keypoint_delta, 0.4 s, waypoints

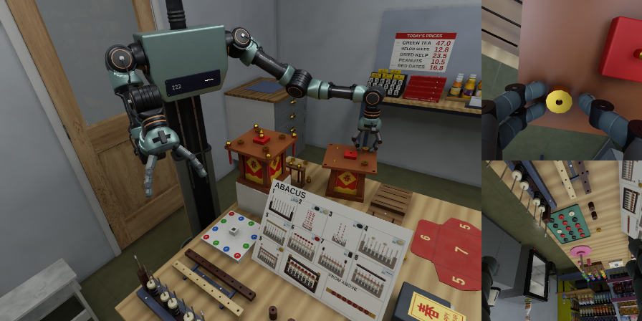R -205 397 577, 28 83 -49, 87 0 50, 126, tips 0 -75 146, 12 74 147, -12 74 147. L 501 598 1028, 0 100 0, -96 0 27, 32, tips 0 25 146, 12 -24 147, -12 -24 146. Base. Camera 795, -4 52 86, 100 8 0

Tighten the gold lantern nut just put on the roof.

Ri500500500m500500500 L500500497505501452495501547t500500500i500500500m500499500 B500500500
